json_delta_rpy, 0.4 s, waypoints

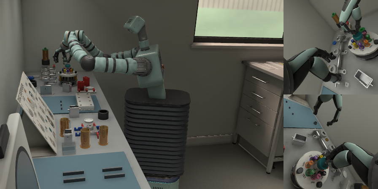R 646 -67 178, 0 0 -100, 77 64 0, 0, tips 14 34 104, 18 45 105, 4 44 104. L 648 92 208, 0 0 -100, -91 42 0, 50, tips 13 -8 104, 20 -71 105, 5 -71 105. Base. Camera -25 2100 713, 5 -95 -32, -99 -8 6

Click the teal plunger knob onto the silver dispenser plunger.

{"right": {"position": {"x": -0.1, "y": -1.1, "z": -19.8}, "thumb": {"thumb_x": 0.2, "thumb_y": 1.3, "thumb_z": -0.5}, "index": {"index_x": -0.2, "index_y": -0.5, "index_z": -0.9}, "middle": {"middle_x": -0.2, "middle_y": -0.1, "middle_z": 0.5}}, "left": {"position": {"x": -0.5, "y": -0.1, "z": 0.4}, "thumb": {"thumb_x": 0.1, "thumb_y": 0.4, "thumb_z": 0.0}, "index": {"index_x": 0.0, "index_y": -0.2, "index_z": 0.0}, "middle": {"middle_x": 0.0, "middle_y": -0.2, "middle_z": 0.0}}, "base": {"forward": 0.0, "left": -0.1, "turn_left": 0.0}}
